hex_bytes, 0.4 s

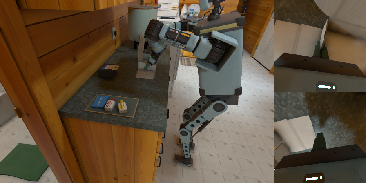R 163 521 1551, 0 100 0, 21 0 98, 0. L 73 544 1164, -53 84 10, 19 0 98, 2. Base. Camera 564, 1 56 83, 100 -1 0

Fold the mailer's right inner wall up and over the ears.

81C7BE93E8017FC7E4FF2800800800800800800FFC800800800
